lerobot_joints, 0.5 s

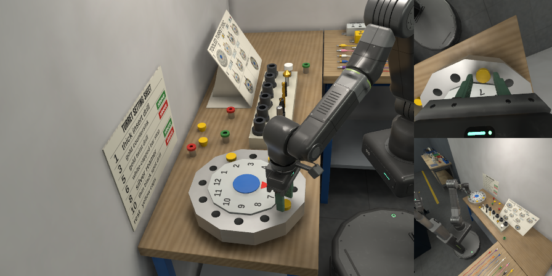R joints -29 40 78 0 62 70, 560 200 96, 0 0 -100, 66 75 0, 45. Torso joints 454. Base. Camera 781 919 895, -5 -80 -60, -98 16 -13
{"j1.pos": -28.6, "j2.pos": 40.3, "j3.pos": 77.9, "j4.pos": 0.2, "j5.pos": 61.9, "j6.pos": 69.8, "grip.pos": 41, "t1.pos": 454.3, "forward.pos": 0.0, "left.pos": 0.0, "turn_left.pos": 0.0}

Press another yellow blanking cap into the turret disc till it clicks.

{"j1.pos": -19.7, "j2.pos": 38.3, "j3.pos": 77.1, "j4.pos": -1.1, "j5.pos": 64.2, "j6.pos": 59.8, "grip.pos": 47, "t1.pos": 454.2, "forward.pos": 0.1, "left.pos": 0.1, "turn_left.pos": 0.0}
